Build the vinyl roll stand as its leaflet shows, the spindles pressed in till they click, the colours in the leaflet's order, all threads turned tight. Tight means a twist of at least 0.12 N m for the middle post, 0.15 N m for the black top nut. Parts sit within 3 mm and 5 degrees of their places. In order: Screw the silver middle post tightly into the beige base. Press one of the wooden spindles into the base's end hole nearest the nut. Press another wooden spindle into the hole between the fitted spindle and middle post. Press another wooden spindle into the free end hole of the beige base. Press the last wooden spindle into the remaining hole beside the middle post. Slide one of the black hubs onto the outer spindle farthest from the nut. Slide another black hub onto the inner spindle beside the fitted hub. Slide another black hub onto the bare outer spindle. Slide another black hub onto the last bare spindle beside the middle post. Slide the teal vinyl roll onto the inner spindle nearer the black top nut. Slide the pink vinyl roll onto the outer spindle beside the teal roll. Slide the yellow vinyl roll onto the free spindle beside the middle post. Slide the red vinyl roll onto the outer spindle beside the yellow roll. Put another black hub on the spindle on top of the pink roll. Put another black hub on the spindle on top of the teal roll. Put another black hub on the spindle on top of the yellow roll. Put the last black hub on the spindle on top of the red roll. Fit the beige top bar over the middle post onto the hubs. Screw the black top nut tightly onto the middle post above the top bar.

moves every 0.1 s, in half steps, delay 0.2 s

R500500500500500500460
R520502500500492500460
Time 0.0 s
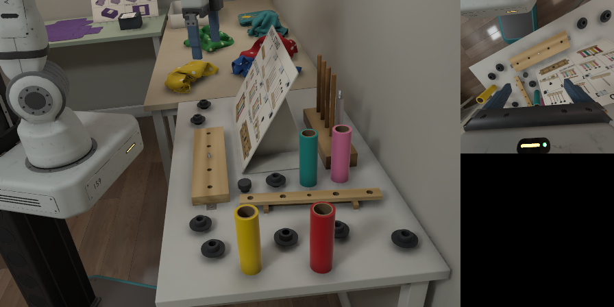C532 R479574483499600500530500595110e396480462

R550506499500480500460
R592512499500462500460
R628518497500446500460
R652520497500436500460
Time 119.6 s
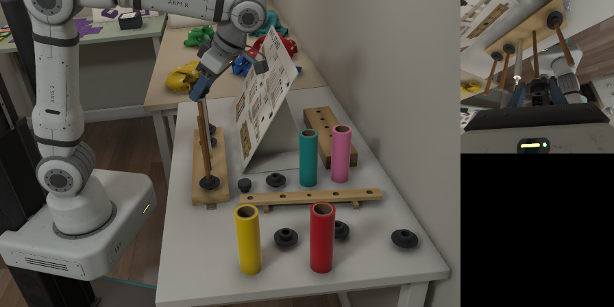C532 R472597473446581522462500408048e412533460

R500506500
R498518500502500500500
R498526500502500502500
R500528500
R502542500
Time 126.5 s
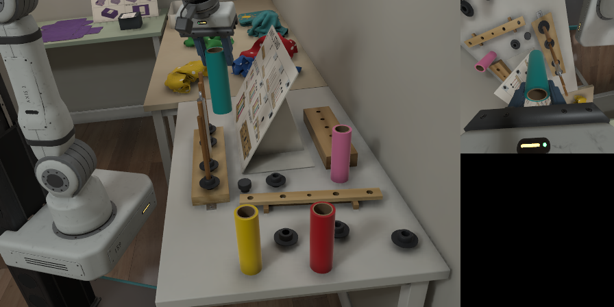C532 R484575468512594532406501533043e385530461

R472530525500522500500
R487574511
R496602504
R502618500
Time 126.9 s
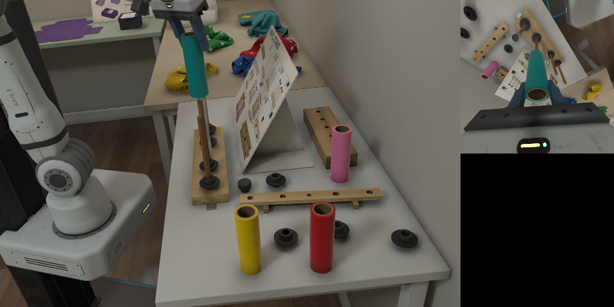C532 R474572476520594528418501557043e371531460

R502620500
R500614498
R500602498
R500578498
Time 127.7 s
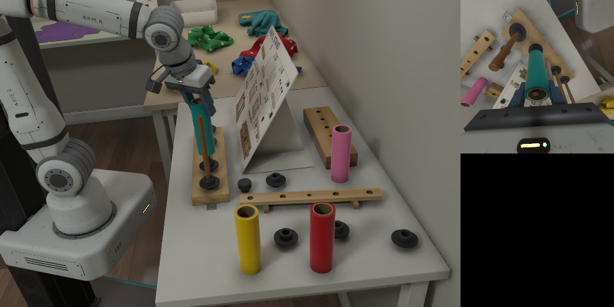C532 R473611476520594528418501558043e372531460

hold
hold
hold
R502508498
R502516496500500502500
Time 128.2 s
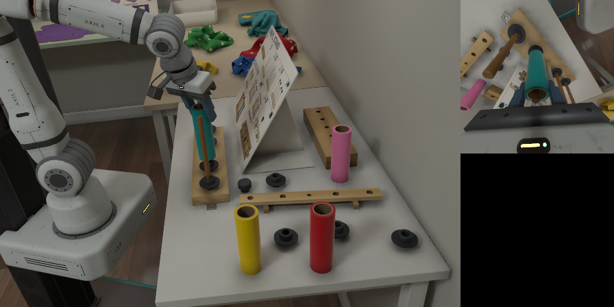C532 R473613476520594527418501558043e372531460

R502520496
R502518498
R500518500
R500518502
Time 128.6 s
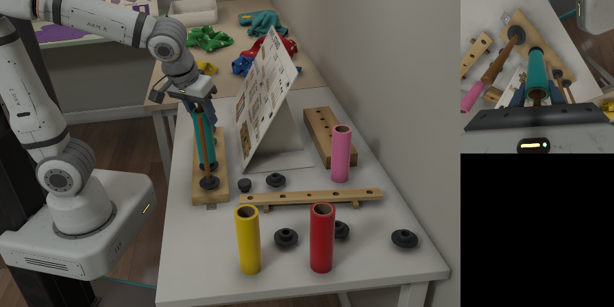C532 R474616476519594528418500558043e374531460

hold
R500502500
hold
hold
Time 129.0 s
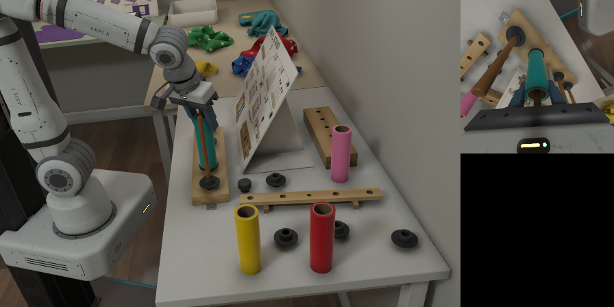C532 R474619476519594527418500558043e376531460

hold
R500500500500500500515
hold
hold
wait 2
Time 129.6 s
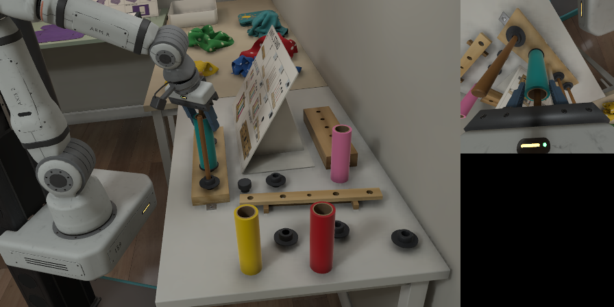C532 R474619476519594527418500558053e376531460

hold
R493484491
R481456476
R478424460500502500504
R485402449498506502500
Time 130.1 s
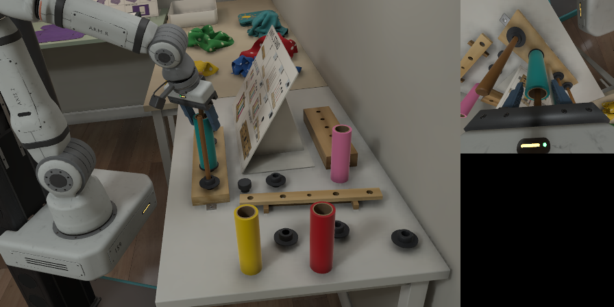C532 R473617474519594527418500558058e375531460

R511390445494514505500
R543384443493522507500
R577392446491530509500
R601404450489536509500
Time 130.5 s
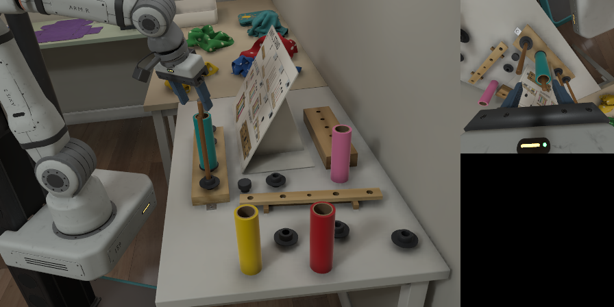C532 R472597464520595524422500563062e369532463

R621436460489540511500
R636476472489540513500
R643522488491540513500
R641558502493536513500
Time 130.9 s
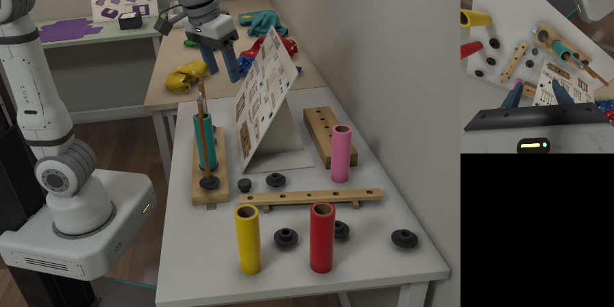C532 R493580456517598513440500580062e387530460

R630578513495534511500
R626590518495532511500
R624592518495530511500
R622592518495530511500
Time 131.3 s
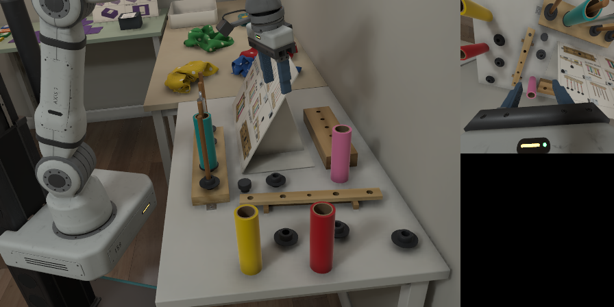C532 R520591456510599505461499592062e417534458

R614586517497528508500
R598574516499524508500
R574556513499518506500
R551540509500512504500
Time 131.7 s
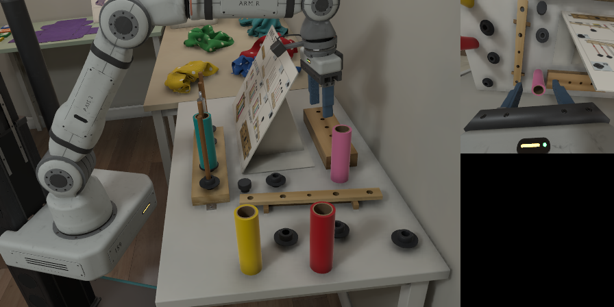C532 R543609460503600500480500598062e445547460

R531524507500508502500
R519512504
R510506503500502500500
hold
